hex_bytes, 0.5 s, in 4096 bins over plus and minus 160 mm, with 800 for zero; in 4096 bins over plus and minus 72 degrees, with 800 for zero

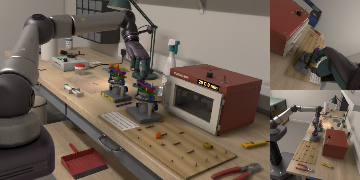R 41 294 1090, 1 100 0, 49 -1 -87, 17, tips 14 31 124, 24 62 126, 6 63 125, -10 42 56, -22 42 51. Base. Camera 456, 2 31 95, 100 -7 0

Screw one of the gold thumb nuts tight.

7FC8007FD8087FC81EC447E974581F81287580D8018698118047F87FF800800800800800800
